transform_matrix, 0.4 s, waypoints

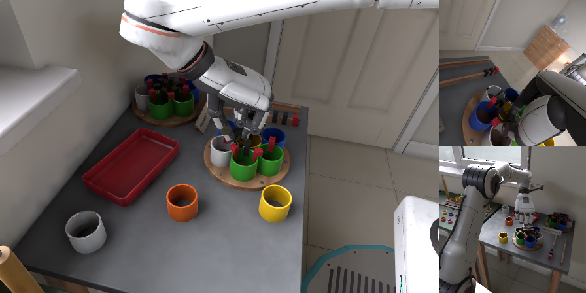R 564 -8 81, -6 -4 -100, -81 -58 7, 1, tips 22 51 176, 23 81 177, 9 64 89, -14 61 80, -31 60 72. Base. Camera 432 476 493, 25 -70 -67, -93 -37 5
matrix: 0.578 -0.814 -0.055 0.564 -0.816 -0.576 -0.039 -0.008 0.000 0.067 -0.998 0.081; gripper: 0.001; thumb: 0.022 0.051 0.176; index: 0.023 0.081 0.177; middle: 0.009 0.064 0.089; ring: -0.014 0.061 0.080; little: -0.031 0.060 0.072
base: 0.000 0.000 0.000

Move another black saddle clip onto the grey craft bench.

matrix: 0.665 -0.745 -0.052 0.563 -0.747 -0.664 -0.044 -0.013 -0.001 0.068 -0.998 0.105; thumb: 0.024 0.070 0.169; index: 0.026 0.062 0.170; ring: -0.015 0.061 0.080
